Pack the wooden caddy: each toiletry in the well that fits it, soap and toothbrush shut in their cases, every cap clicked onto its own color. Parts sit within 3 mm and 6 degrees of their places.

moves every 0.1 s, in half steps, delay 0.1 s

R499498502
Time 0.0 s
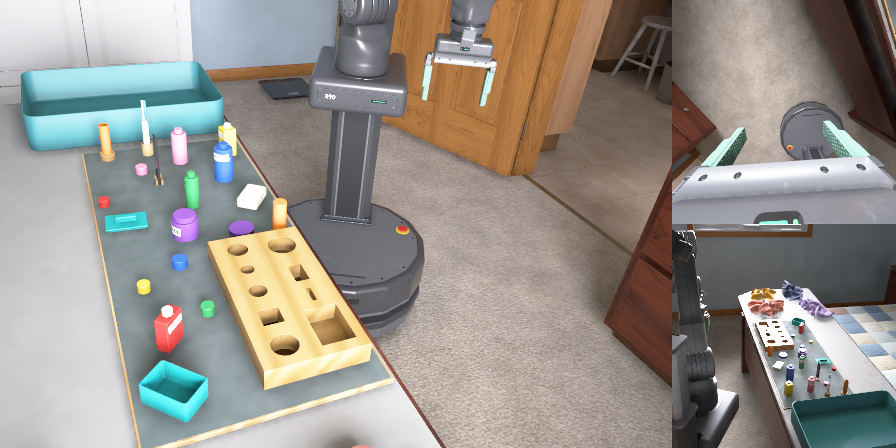C533 R570613547500600500400500508110e550491612

B502501500
B508504500
B517507500
B525511500
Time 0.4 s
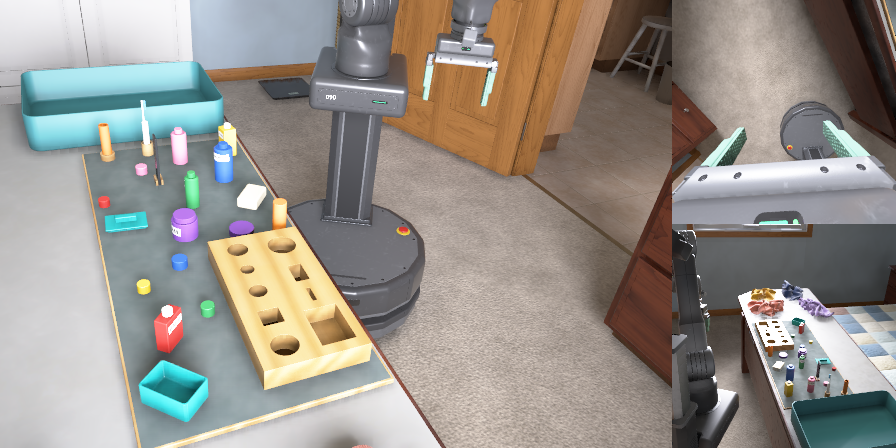C533 R571613544500600500400500508110e551491608

R500502497 B533514500
B539517500
B545520500
B551522500
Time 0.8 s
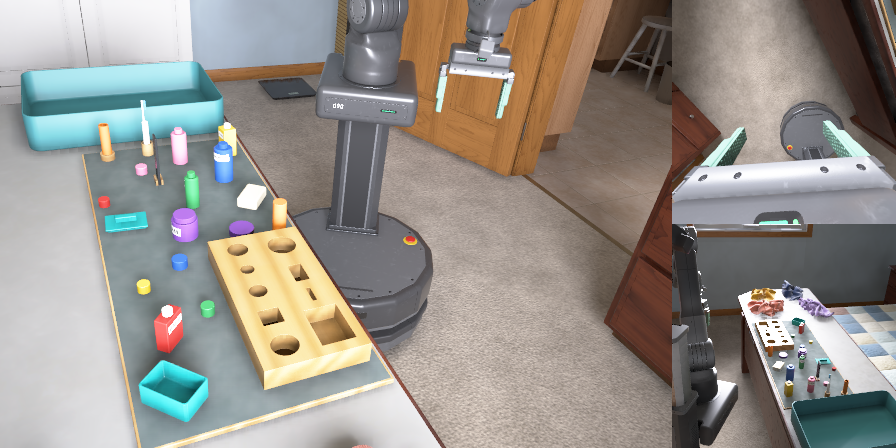C533 R577613526500600500400500508110e557491591

B556524500
B559526500
B561527500
B563527500
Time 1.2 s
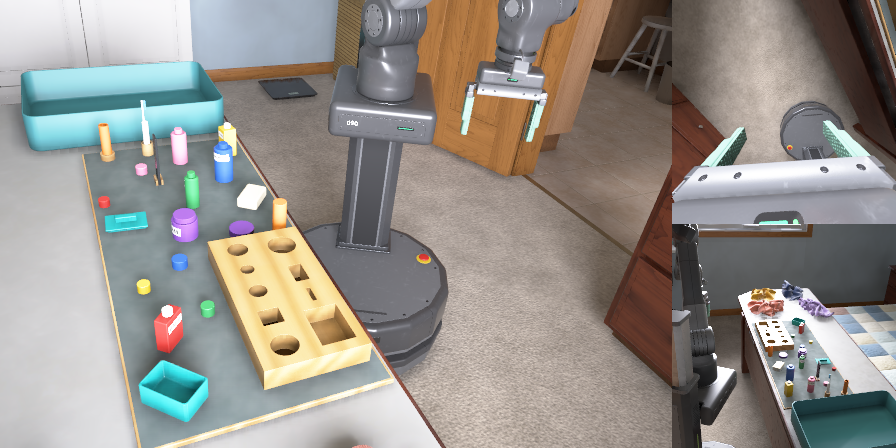C533 R586613500500600500400500508110e566491564

B563527500
B562527500
B561527500
B558526500
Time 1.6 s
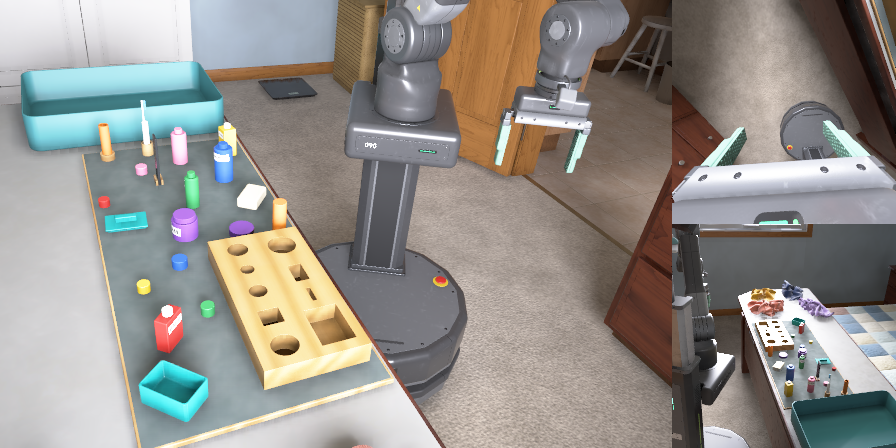C533 R596613471500600500400500508110e576491536

B554524500
B549521500
B543519500
B536516500
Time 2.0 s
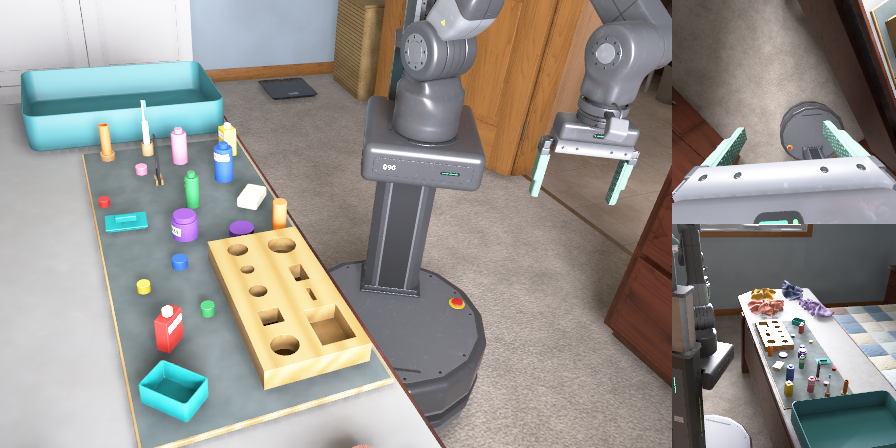C533 R603613449500600500400500508110e584491514

B529513500
B522509500
B514506500
B506503500
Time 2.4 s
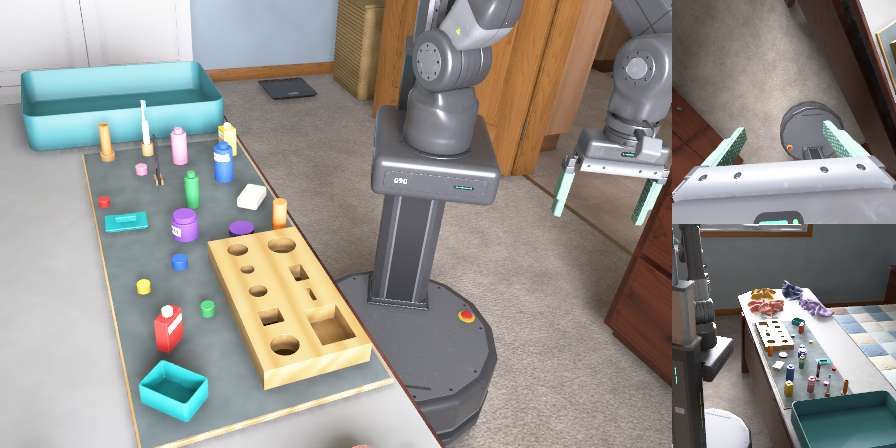C533 R607613438500600500400500508110e587491503

hold
hold
hold
hold
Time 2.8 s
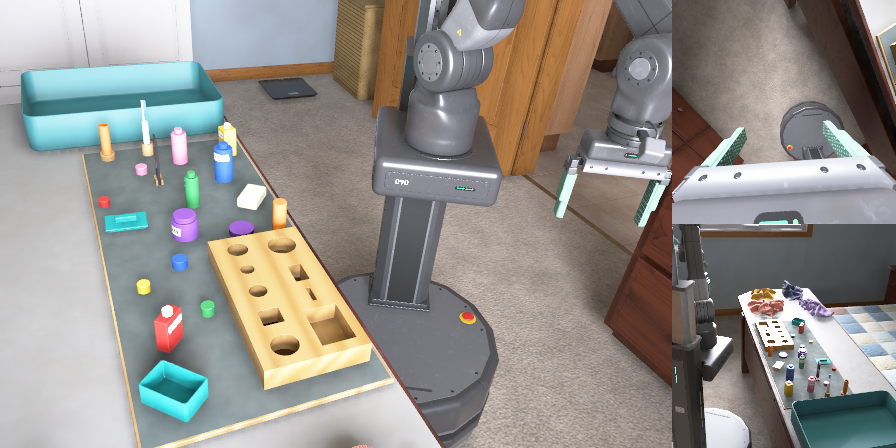C533 R607613438500600500400500508110e588491503

hold
hold
R485492514
R468488528500502500500
R445494547498506499500
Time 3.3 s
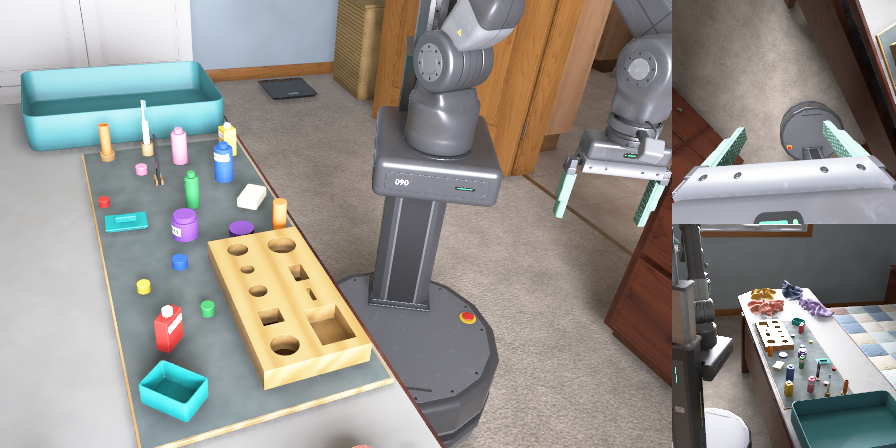C533 R605612440500600500400500508110e585489505

R429504562500510500500
R420510571500510500500
R417514571500512500500
R417514571500512500500
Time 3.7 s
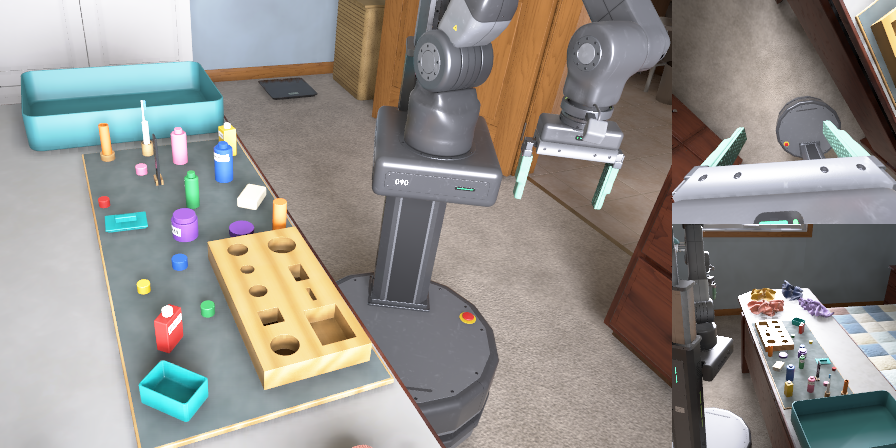C533 R590613453500600500401500515110e577485515

R419514570500512500491
R419516570500512500500
R419516570502514501483
R420516571500514503500
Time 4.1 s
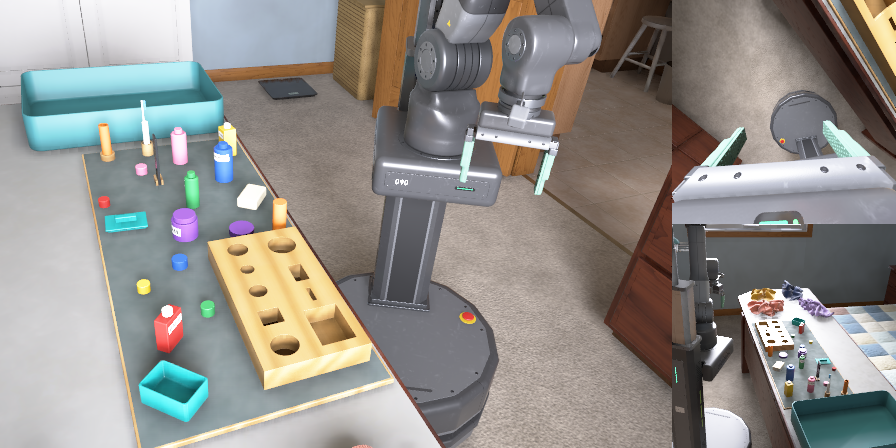C533 R572617468501600500403501525098e570483523

R420516571500514503491
R419514570500514500500
R420516568500514500492
R420516568500514503500
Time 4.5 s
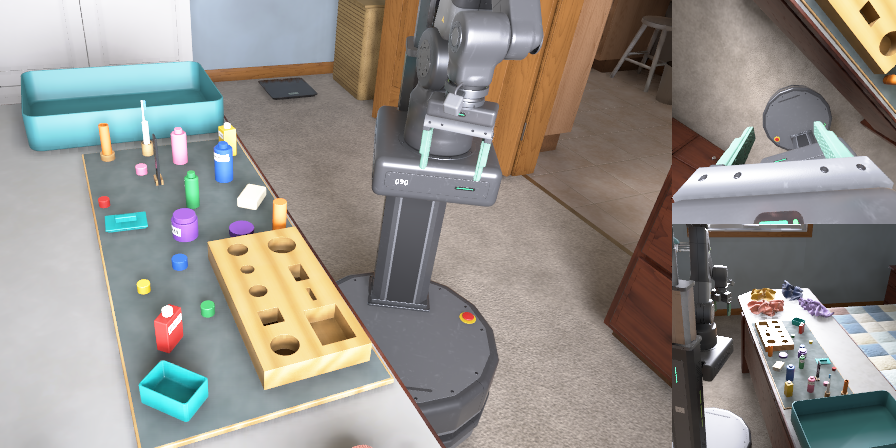C533 R554620484501600499406501535076e565482529

R419516570500514503491
R419516570502514501500
R419516570502516501491
R417516569502516501500
